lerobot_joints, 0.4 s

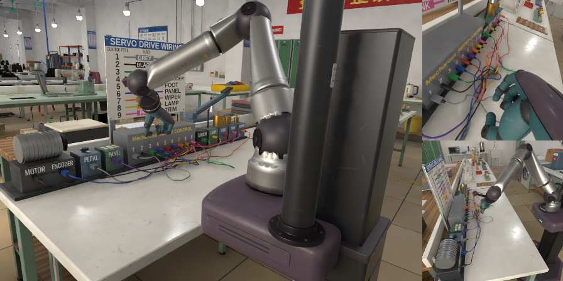R joints 36 40 60 104 99 -77 -28, 564 -54 158, 34 0 -94, 0 -100 0, 11, tips 17 28 106, 18 65 108, 6 43 74, -10 40 66, -22 39 59. Torso joints 639. Base. Camera -226 572 403, 63 -74 -25, -76 -65 4
{"j1.pos": 36.2, "j2.pos": 40.1, "j3.pos": 59.9, "j4.pos": 103.7, "j5.pos": 99.2, "j6.pos": -76.8, "j7.pos": -28.4, "grip.pos": 11, "thumb_x.pos": 17.0, "thumb_y.pos": 28.5, "thumb_z.pos": 106.0, "index_x.pos": 17.6, "index_y.pos": 65.1, "index_z.pos": 108.2, "middle_x.pos": 6.5, "middle_y.pos": 43.4, "middle_z.pos": 74.0, "ring_x.pos": -9.7, "ring_y.pos": 40.0, "ring_z.pos": 66.1, "little_x.pos": -21.7, "little_y.pos": 38.6, "little_z.pos": 59.2, "t1.pos": 639.3, "forward.pos": 0.0, "left.pos": 0.0, "turn_left.pos": 0.0}

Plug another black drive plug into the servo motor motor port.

{"j1.pos": 53.2, "j2.pos": 39.8, "j3.pos": 58.3, "j4.pos": 102.7, "j5.pos": 94.7, "j6.pos": -65.3, "j7.pos": -41.1, "grip.pos": 12, "thumb_x.pos": 16.9, "thumb_y.pos": 28.5, "thumb_z.pos": 106.0, "index_x.pos": 17.6, "index_y.pos": 64.9, "index_z.pos": 108.2, "middle_x.pos": 6.5, "middle_y.pos": 43.6, "middle_z.pos": 73.9, "ring_x.pos": -9.7, "ring_y.pos": 40.0, "ring_z.pos": 65.8, "little_x.pos": -21.4, "little_y.pos": 38.6, "little_z.pos": 59.0, "t1.pos": 640.6, "forward.pos": 0.0, "left.pos": 0.0, "turn_left.pos": 0.0}
